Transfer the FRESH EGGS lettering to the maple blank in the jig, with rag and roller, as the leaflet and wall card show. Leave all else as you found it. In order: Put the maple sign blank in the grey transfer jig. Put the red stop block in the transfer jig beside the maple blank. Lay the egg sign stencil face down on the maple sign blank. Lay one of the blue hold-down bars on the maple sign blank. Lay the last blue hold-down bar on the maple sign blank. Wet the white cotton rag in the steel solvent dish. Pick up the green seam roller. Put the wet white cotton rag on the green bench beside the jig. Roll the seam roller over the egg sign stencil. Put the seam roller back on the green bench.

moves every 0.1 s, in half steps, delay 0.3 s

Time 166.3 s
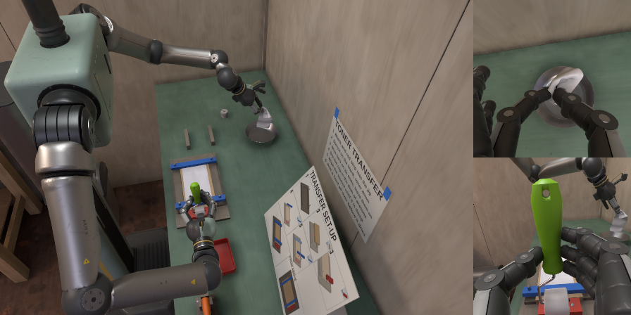C547 R466721408480495598598500520015t500483644i523516646m500516646r477517646e423674315 L522731530556580521507521402000t500509645i523423645m500494649r477423645e414680557

L497578503t500477488m500537475e482528479
L497576503t500474485m500541470e486528475
L496578501t500472483m500544466e495520478
L497576500t500470481m500547462
L498562501
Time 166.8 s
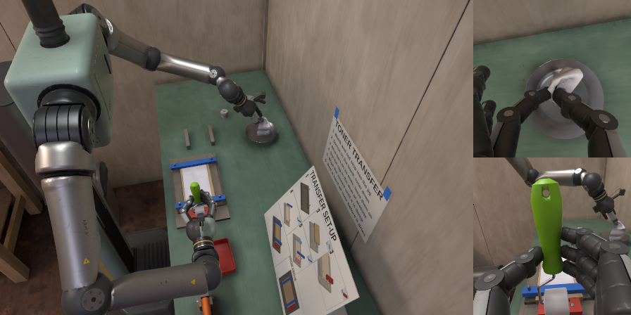C547 R466721408480495598598500520015t500483644i523516646m500516646r477517646e423674315 L523748530556580521507521402000t500509645i523423645m500494649r477423645e410686554

L497548500
L497526500t500472483m500544466
Lt500477487i500502501m500537474r500502501
Lt500482491i500504502m500530482r500504502
Lt500484493i500502501m500527485r500502501
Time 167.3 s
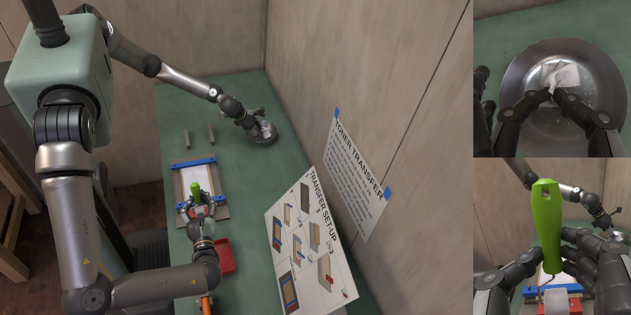C547 R466721408480495598598500520015t500483644i523516646m500516646r477517646e423674315 L523766531556580521507521402000t500509645i523423645m500494648r477423645e410689549

Lr500500499
Li500498499r500498499
hold
Li500498499
Lr500499500
